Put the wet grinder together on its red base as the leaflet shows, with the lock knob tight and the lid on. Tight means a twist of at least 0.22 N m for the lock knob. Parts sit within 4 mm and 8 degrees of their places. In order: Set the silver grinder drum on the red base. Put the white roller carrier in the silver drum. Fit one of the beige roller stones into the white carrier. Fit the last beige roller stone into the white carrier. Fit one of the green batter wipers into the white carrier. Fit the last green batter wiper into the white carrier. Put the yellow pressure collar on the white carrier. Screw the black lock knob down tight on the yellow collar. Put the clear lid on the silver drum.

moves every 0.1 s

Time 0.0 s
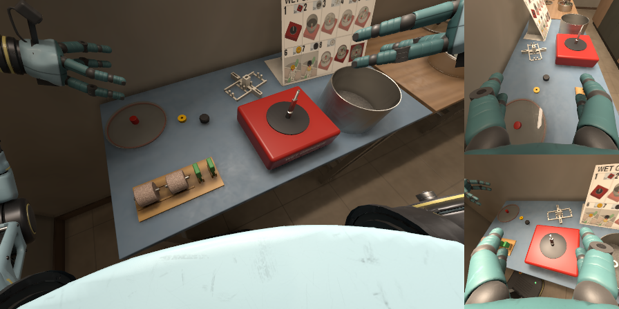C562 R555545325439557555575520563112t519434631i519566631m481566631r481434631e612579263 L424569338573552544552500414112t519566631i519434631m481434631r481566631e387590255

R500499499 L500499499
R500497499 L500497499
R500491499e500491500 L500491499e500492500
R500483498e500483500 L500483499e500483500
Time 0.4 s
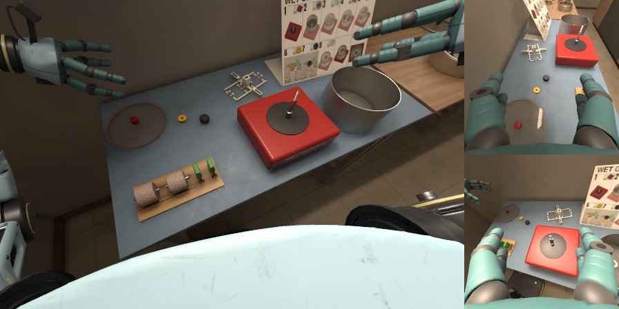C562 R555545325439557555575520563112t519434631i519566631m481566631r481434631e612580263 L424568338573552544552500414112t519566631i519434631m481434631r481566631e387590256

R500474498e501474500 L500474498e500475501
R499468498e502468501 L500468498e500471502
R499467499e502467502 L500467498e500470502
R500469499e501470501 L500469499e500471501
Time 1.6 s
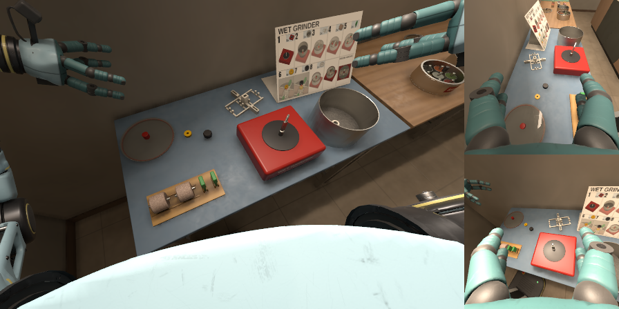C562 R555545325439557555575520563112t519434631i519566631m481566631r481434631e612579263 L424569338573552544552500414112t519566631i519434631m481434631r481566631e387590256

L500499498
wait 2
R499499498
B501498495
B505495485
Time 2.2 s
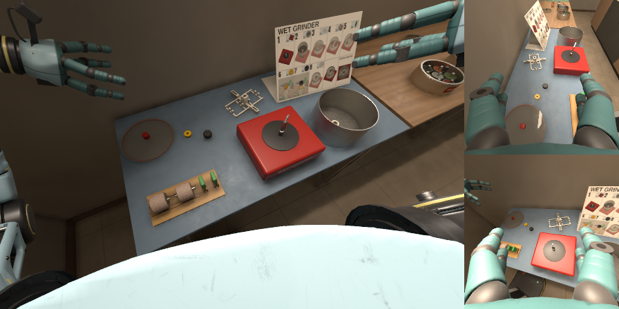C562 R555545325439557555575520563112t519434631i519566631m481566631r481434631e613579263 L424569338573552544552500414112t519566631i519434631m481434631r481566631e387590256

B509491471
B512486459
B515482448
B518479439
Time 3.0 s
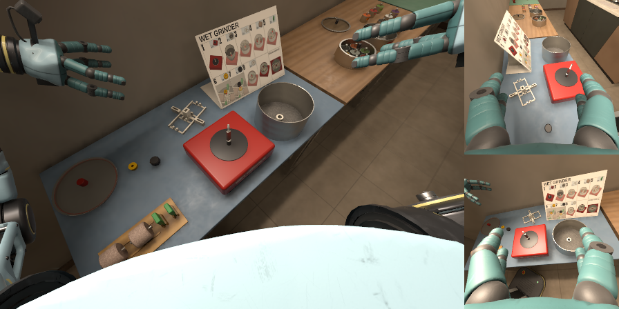C562 R555545325439557555575520563112t519434631i519566631m481566631r481434631e612579263 L424569338573552544552500414112t519566631i519434631m481434631r481566631e387590255

B521474425
B520475429
B518477434
B516480442
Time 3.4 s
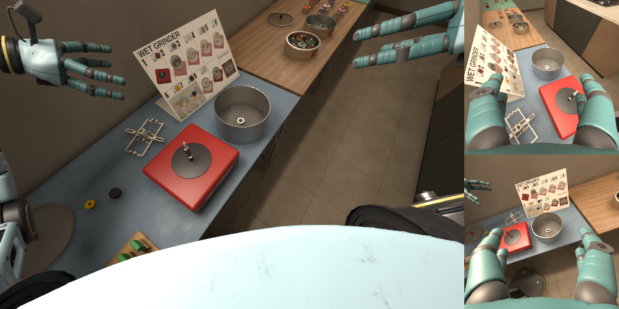C562 R555545325438557554575520563112t519434631i519566631m481566631r481434631e612579263 L424569338573553544552500414112t519566631i519434631m481434631r481566631e386590255

B513484453
B510489465
B507493477
B504497490
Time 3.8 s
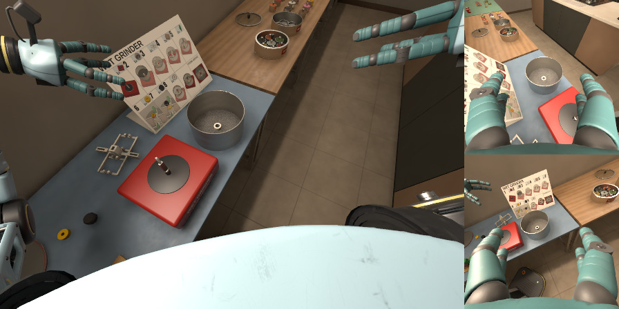C562 R554546325438557554575520563112t519434631i519566631m481566631r481434631e612579262 L424569337573553544552500414112t519566631i519434631m481434631r481566631e386590255

hold
hold
hold
hold
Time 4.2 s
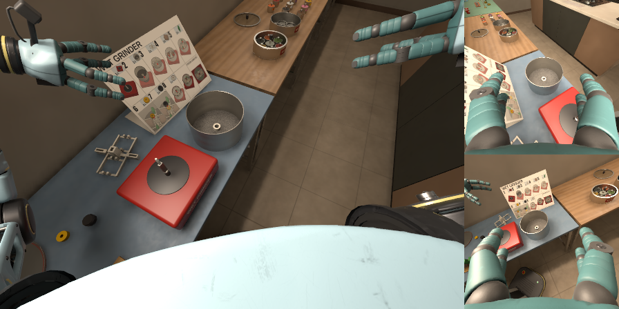C562 R555545325439557555575520563112t519434631i519566631m481566631r481434631e613579263 L424569338573552544552500414112t519566631i519434631m481434631r481566631e387590255

hold
hold
hold
hold
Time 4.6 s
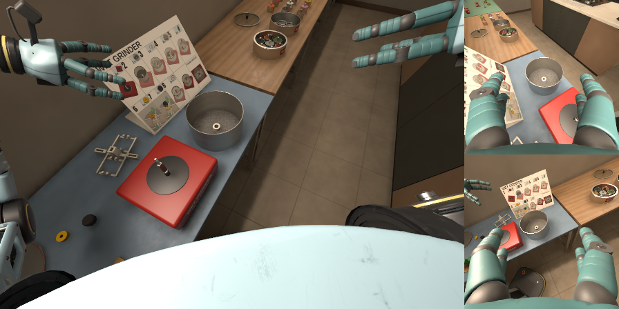C562 R555545325439557555575520563112t519434631i519566631m481566631r481434631e612579263 L424569338573552544552500414112t519566631i519434631m481434631r481566631e386590255

hold
Re497504506
Re492508514
Re488512520
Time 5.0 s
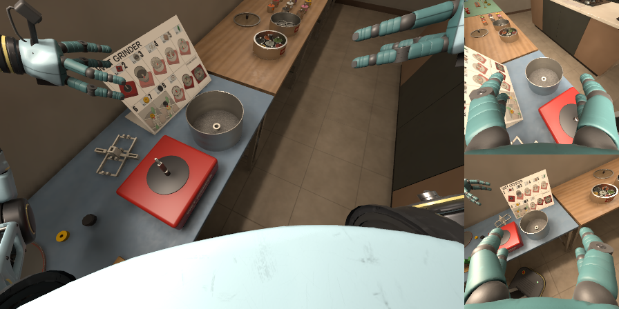C562 R555545325439557555575520563112t519434631i519566631m481566631r481434631e611580265 L424569338573552544552500414112t519566631i519434631m481434631r481566631e387590255

Rt500501500i500499500m500499500r500501500e485513523 Lt500499500i500501500m500501500r500499500
R497502500t500512500i500488500m500488500r500512500e487510519 L501501500499499500500t500488500i500512500m500512500r500488500
R495506502499501499500e492506511 L502503501499498501500
R488515508496504497500t500511500i500489500m500489500r500511500e499500504 L505508503496494502500t500489500i500511500m500511500r500489500
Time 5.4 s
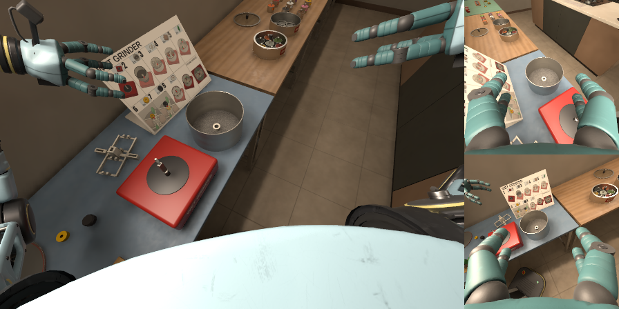C562 R554546325439557555575520563098t519443632i519558632m481558632r481442632e607584271 L424569338572553544552499415099t519557631i519442632m481442632r481558632e387590255

R480526514493506495500t500510499i500490499m500490499r500510499 L509515506494490504500t500489500i500511500m500511500r500489500
R471536521490509493500t500511500i500489500m500489500r500510500 L513523511490486506500t500489500i500511500m500511500r500489500
R465545526489510491500t500511500i500489500m500489500r500511500 L517530515487482507500t500489500i500511500m500511500r500489500
R464547528489511491500t500512500i500489500m500489500r500511500e513466504 L518531517486480508500t500489500i500511500m500511500r500489500
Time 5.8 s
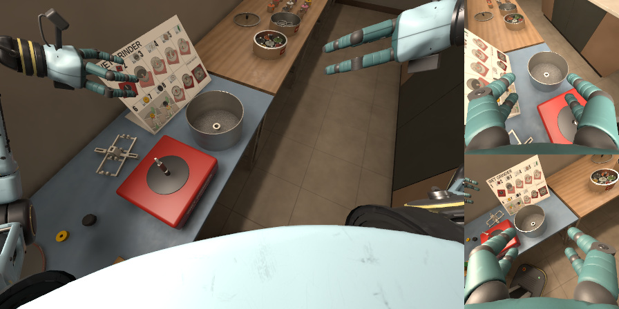C562 R548554331446565554580520556077t519454631i519547631m481547631r481452631e610580271 L427575341565560547561496421077t519546631i519452631m481452631r481548631e387590256

R465545525490510492500t500512500i500489500m500489500r500511500e512458508 L518530516487480507500t500489500i500511500m500511500r500489500
R469541522490509493500t500512500i500489500m500489500r500511500e509452513 L516527514488482507500t500489500i500511500m500511500r500489500
R471543523490510493500t500512500i500489500m500489500r500511500e495475528 L517528515487481507500t500488500i500511500m500511500r500489500
R469547527489511492500t500505500i500488500m500488500r500512500e473506547 L519532517486480508500t500495500i500512500m500512500r500488500
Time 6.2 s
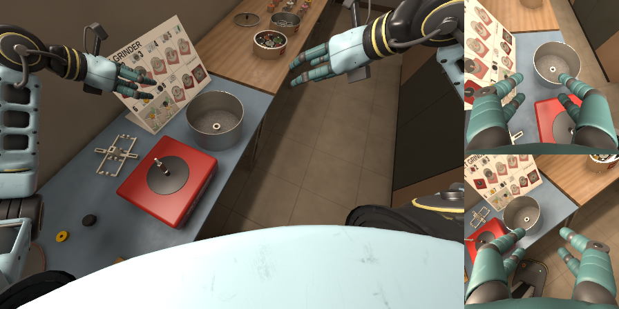C562 R536571340460577549588518543048t519470631i519534631m481534632r481466632e612567275 L433586347547573549579490439049t519531631i519466632m481466632r481534632e390590260

R464551531488512491500t500505500i500495500m500495500r500505500 L521536519484477509500t500494500i500505500m500505500r500495500
R458554533487512490500i500494500m500494500r500506500 L523538521483476510500i500506500m500506500r500494500
R455554532487512489500t500505499i500495499m500495499r500505499 L523538522483476510500t500494499i500506499m500506499r500494499
R454554531487513489500t500509498i500487497m500487497r500513497 L523537521484476510500t500490497i500514496m500514496r500486496
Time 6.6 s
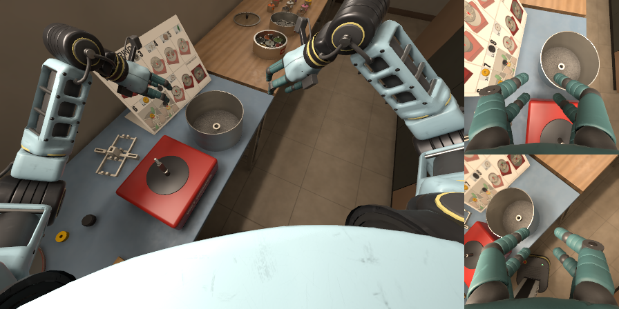C562 R526586349472586543594515530037t519474631i519527632m481527632r481473632e596576293 L439597353530584545591489460037t519526631i519473632m481473632r481527632e398588269

R455553530487513489500t500499500i500499500m500499500r500501500 L522536520484476510500t500500499i500501500m500501500r500499500
R456552531488513489500t500497500 L522536519484476509500t500503500
R459550529489512490500i500505501m500505501 L521534518485478509500
R464547527490510491500 L518531516487481508500t500502501e537482525
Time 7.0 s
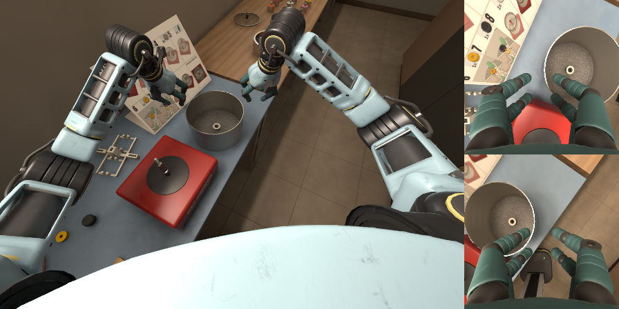C562 R511605360490595530599506513033t519475631i519524631m481524631r481476631e576580304 L446611361508595531599495491032t519524630i519476631m481476631r481524631e410585279

R472539520492508493500r500499500 L513524511491486506500i500499500m500499500r500501500
R480529513495506495500 L508516506494491504500
R488519506 L504510502497495502500
R494511502499502499500 L502507500
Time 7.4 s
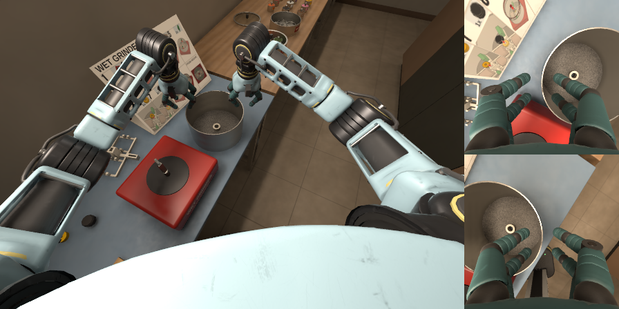C562 R503616366499597523600500505034t519475631i519525631m481525631r481475631e563581308 L449617364499597523600500504033t519525631i519475631m481475631r481525631e418581283

R498507500 L501506499
hold
R500503500 L500503499
hold
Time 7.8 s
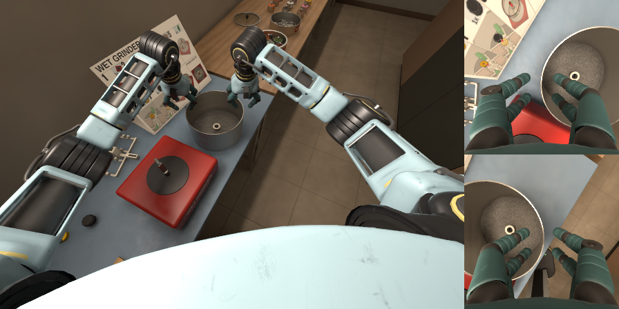C562 R503618366500597522600499505034t519475631i519525631m481525631r481475631e562581308 L450619364498597523600501505033t519525631i519475631m481475631r481525631e418581284

hold
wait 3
R500499498
R500499497 L500499497
hold
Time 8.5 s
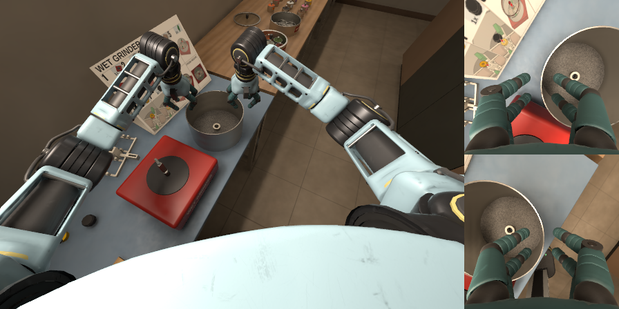C562 R503619366499597522600500505034t519475631i519525631m481525631r481475631e563581308 L450619364499597523600500505033t519525631i519475631m481475631r481525631e418581283

hold
hold
hold
R501505499t500504501i500495500m500495500r500505500 L499505497t500495500i500505500m500505500r500495500
R502512499500499501500 L499512496500500499500
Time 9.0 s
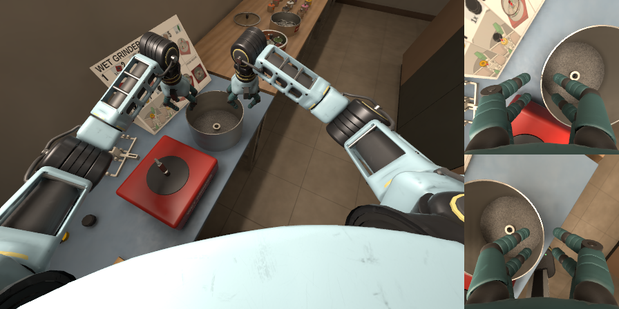C562 R503619366499597522600500505034t519475631i519525631m481525631r481475631e563581308 L450619364499597523600500505033t519525631i519475631m481475631r481525631e418582283

R502521499t500504500i500495500m500495500r500505500 L499521496t500495500i500505500m500505500r500495500
R502527499t500501500i500499500m500499500r500502500 L499526496t500497499i500505499m500505499r500495499
R501529499t500507498i500490497m500490497r500511497 L499528497t500490497i500516495m500516495r500484495
R501528498t500503500i500498500m500498500r500502500 L499527498t500496499i500506498m500506498r500494498
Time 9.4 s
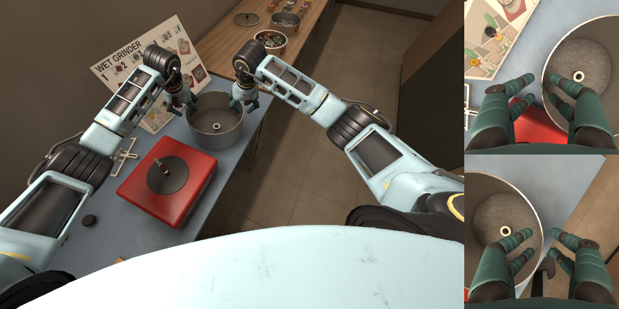C562 R503627366498598522600500506024t519480631i519519631m481519631r481481631e564584306 L449627363499597522600500505018t519517630i519483630m481483630r481516630e418585282

R500523498t500507498i500489497m500489497r500511497e496510495 L500523498t500491497i500513495m500513495r500487495
R500517499t500499501i500502501m500502501r500498501 L500517498t500504502i500493502m500493502r500507502
Rt500499501r500497501
R500504499 Lr500510503
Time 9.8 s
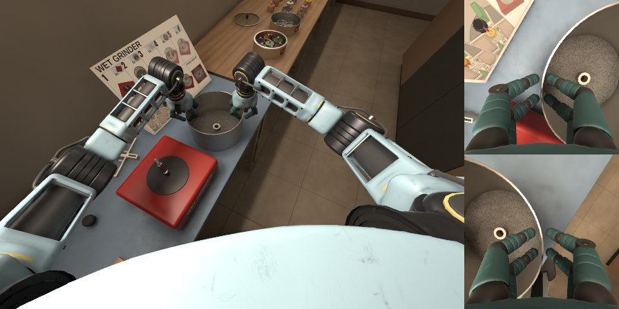C562 R503633366498598522600500506017t519483631i519515630m481515630r481485630e563587305 L449634363499597522600500505013t519515630i519487629m481487629r481514629e418587281

Lr500505502
Li500498501m500498501r500502501
hold
Lr500499500
Rt500506500i500496500m500496500r500505500 Lt500495500i500505500m500505500r500495500
hold
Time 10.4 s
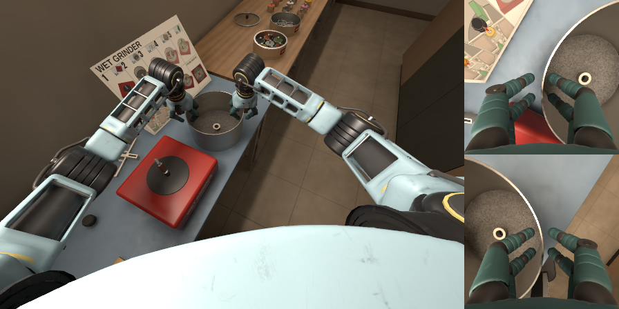C562 R503634366498597522600500506018t519483631i519517631m481517631r481483631e563587305 L449634363499597523600500505018t519517631i519482631m481482631r481518631e418587280

Rt500506500i500496500m500496500r500505500 Lt500495500i500505500m500505500r500495500
Rt500506500i500496500m500496500r500505500 Lt500495500i500505500m500505500r500495500
Rt500506500i500496500m500496500r500505500 Lt500495500i500505500m500505500r500495500
Rt500506500i500496500m500496500r500505500 Lt500495500i500505500m500505500r500495500
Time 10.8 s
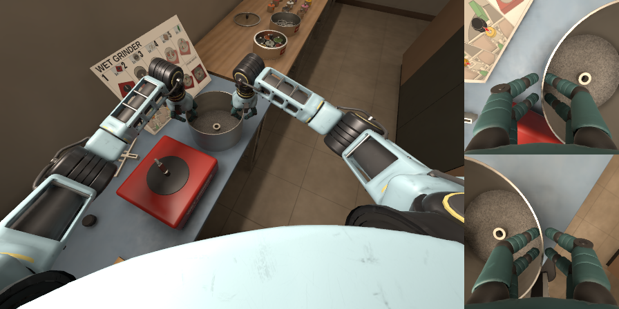C562 R504634366498597522600500506007t519490631i519513631m481513631r481488631e563587305 L449634363499597523600500505007t519511631i519488631m481488631r481513631e418587280

Rt500505500i500496500m500496500r500505500 Lt500495500i500505500m500505500r500495500
Rt500501499i500496500m500496500r500505500 Lt500500499i500505500m500505500r500495500
Rt500500499i500496500m500496500r500504500 Lt500498499i500503500m500503500r500499499
Ri500495500m500495500r500501500 L499500499t500488494i500515492m500515492r500483491
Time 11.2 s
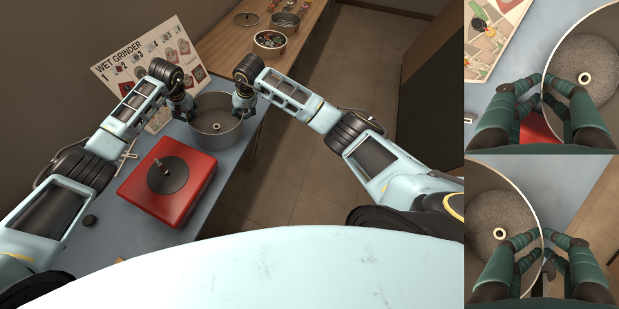C562 R503634366498597522600500506000t519492632i519509631m481509631r481493632e563587305 L450634363499597523600500505000t519509631i519493631m481493631r481509632e418587281

Rt500508497i500493497m500493497r500509496 Lt500477487i500529480m500529480r500469479
Rt500519491i500478487m500477487r500525485 Lt500471481i500537469m500537469r500460468
Rt500528482i500466473m500465473r500537470 Lm500535470
Rt500529480i500463469m500463468r500539466 Lt500473482r500462469
R500498499m500463469r500538467 L499498498m500535471
R500496498t500527482r500538468 L499496498
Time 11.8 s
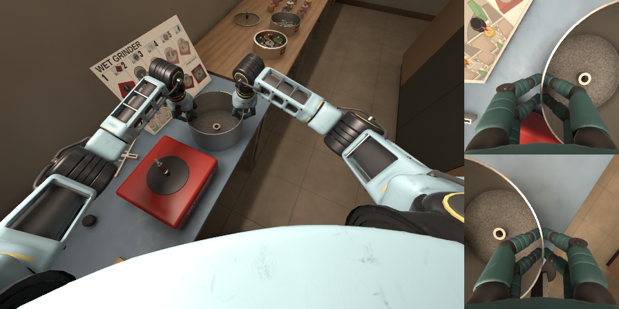C562 R503634366498597522600500506000t518495630i519506630m481506630r481495630e563587305 L450634363499597522600500505000t518506630i519495630m481496630r481507630e418587280

R500490498 L499491498
R500482498 L499483498
R499471496 L498471495
R497460491 L496460491e494492502
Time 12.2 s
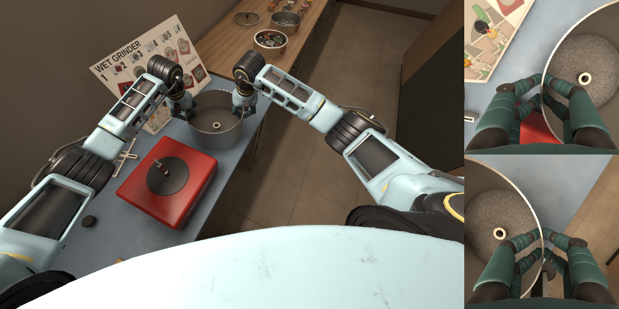C562 R503631365498598522600500506000t518495630i519506630m481506630r481495631e564586304 L450631362499598522600500505000t518506630i519495630m481496630r481507630e417586279

R493450485 L492449485e488491501
R489444479 L488444479e479486500
R485442473e494482510 L484442473e472483498
R481443468e495473513 L481443468e465478495
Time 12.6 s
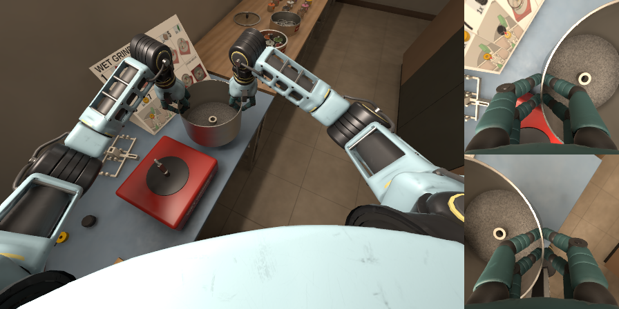C562 R500615360498597522600501506000t518495630i519506630m481506630r481495631e563582307 L447616357499597523600500505000t518506630i519495630m481495630r481507630e411583279

R479444464e497464515 L479444464e462474493
R478444462e497456516 L478444462e460468491
R479445461e495451515 L478444461e459461489
R479445461e493447513 L478444461e459455486
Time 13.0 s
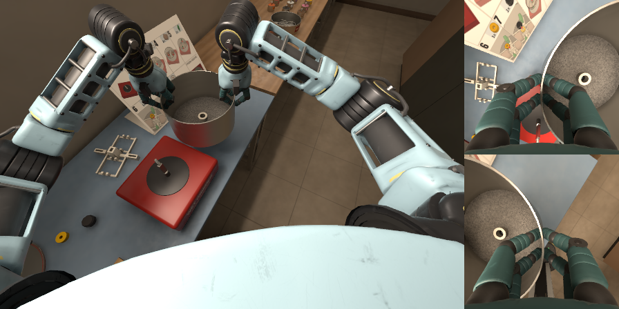C562 R494599349498597523600500506000t518495630i519506630m481506630r481495631e563570311 L440599346499597523600500505000t518506630i519495630m481495630r481507630e398574276

R478448460e491445510 L478447460e460453482
R477451458e488444507 L477451458e461454476
R476458456e486445504 L475458455e462456470
R474466453e484446500 L474467452e465463464
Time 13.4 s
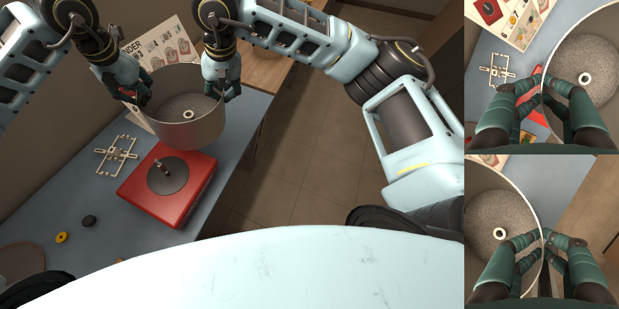C562 R487585339498597523600500506000t518495630i519506630m481506630r481495631e560552314 L434586336499597523600500505000t518506630i519495630m481495630r481507630e385560269

R473476450e481448497 L472476449e467476458
R471485447e476457496 L470485447e468488454
R471493446e472471496 L470492446e472494449
R471498447e469484497 L470498447
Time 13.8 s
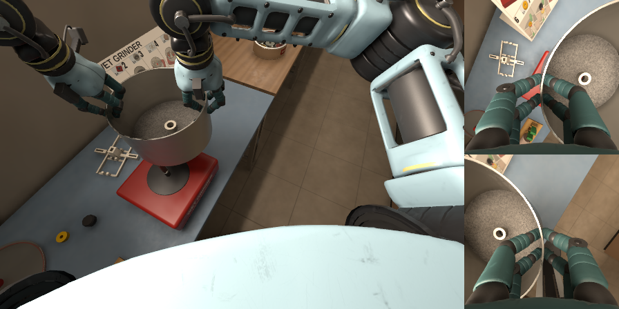C562 R477579322499597523600500506000t518495630i519506630m481506630r481495631e553539314 L423579318500597523600499505000t518506630i519495630m481495630r481507630e375554254

R474501451e468491497 L473501451
R478502458 L478501458
R484502467 L484501467
R490501476t501526483 L489500477
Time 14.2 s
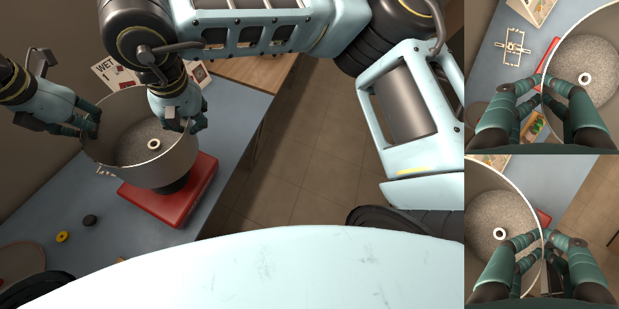C562 R470580308499597523600500506000t518495630i519506630m481506630r481495631e545536313 L416581305500597523600499505000t518506630i519495630m481495630r481507630e369553238

R495500485 L494499485
R499500492 L498500492
R500501496 L500501496
R501501498
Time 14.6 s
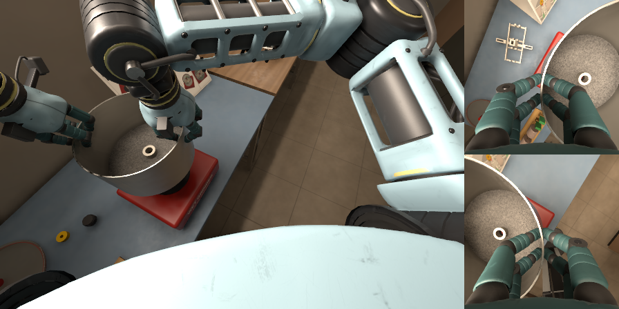C562 R468581305499597522600500506000t518495630i519506630m481506630r481495631e542536313 L414582302500597523600499505000t518506630i519495630m481495630r481507630e368553233

R502500498 L501500498
hold
hold
Lt500474483
R502497498
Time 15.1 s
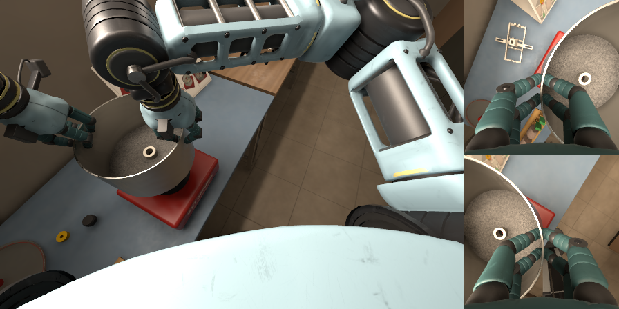C562 R467582305498597522600500506000t518495630i519506630m481506630r481495631e542537313 L414583302500597522600499505000t518506630i519495630m481495630r481507630e368553233

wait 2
R503501498 L502500498
R504505498 L504504498
R504514498 L504513498
R504521498 L503520498
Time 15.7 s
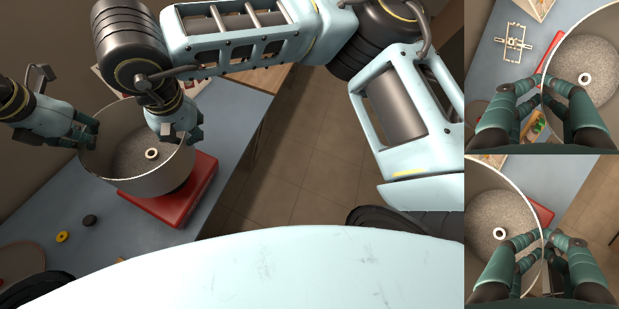C562 R468585305499597522600500506000t518495630i519506630m481506630r481495631e542538313 L414586302499597522600499505000t518506630i519495630m481495630r481507630e368553233

R503524498t501526483i499463469m499463468r499538467 L502523498
R502522498 L501521498
R502516498 L501515497
R502510498 L501509497
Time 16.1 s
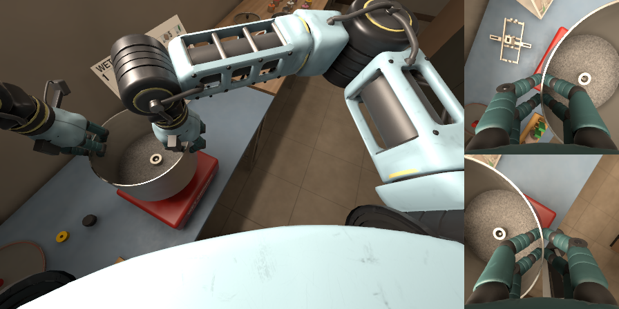C562 R468593305498597522600500506000t518495630i519506630m481506630r481495631e543541314 L414593302500597522600499505000t518506630i519495630m481495630r481507630e368555231

R503506498 L502506497
R503504498 L502504498
hold
hold
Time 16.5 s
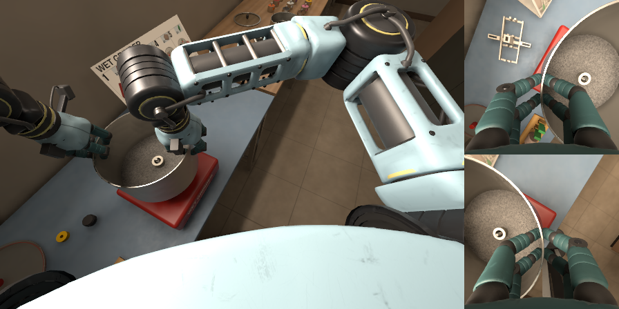C562 R468595305498597522600500506000t518495630i519506630m481506630r481495631e543542314 L414596302500597522600499505000t518506630i519495630m481495630r481507630e368555230

hold
hold
R502507498 L501507498
R502518498 L501518498500499501500
R502531498 L501530498
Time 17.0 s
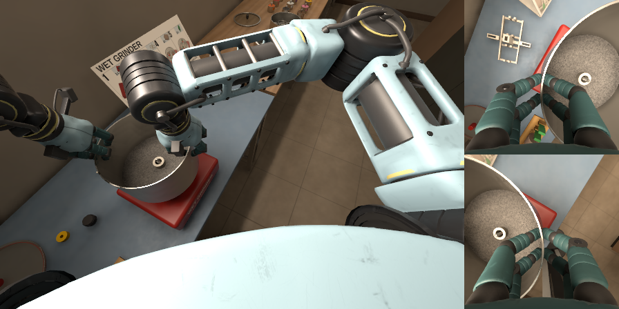C562 R468598305498597522600500506000t518495630i519506630m481506630r481495631e542544314 L414598302499597522600500505000t518506630i519495630m481495630r481507630e368556230

R502537499 L501536498
R502535499 L501534498
R503528498 L502528498
R503519498 L502518498
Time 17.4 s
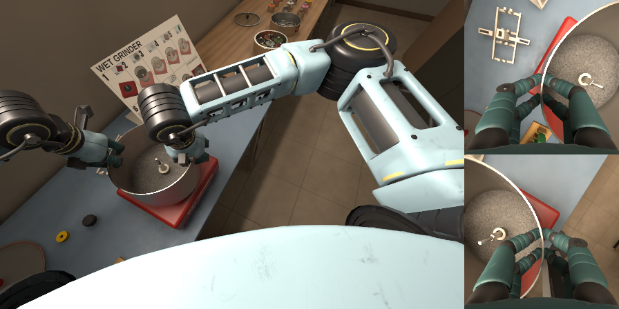C562 R468610305499598522600500506000t518495630i519506630m481506630r481495631e542549315 L414610302499598522600500505000t518506630i519495630m481495630r481507630e368558229

R502511498 L502511498
R502505498 L501504498
hold
hold
